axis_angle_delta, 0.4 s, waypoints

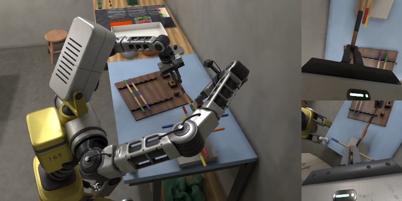R 496 -130 318, -24 48 -84, 89 45 0, 8. L 547 101 222, 31 -29 -91, -90 20 -37, 10. Base. Camera -23 -724 1005, 34 66 -68, 89 -45 0

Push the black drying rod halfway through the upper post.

right position: 0.1 0.0 -0.8; rotation: -0.96 0.25 0.12 0.6; gripper: 0.0
left position: 0.0 -0.9 -0.1; rotation: -0.47 0.69 -0.55 0.1; gripper: 0.0
base: 0.0 0.0 0.0
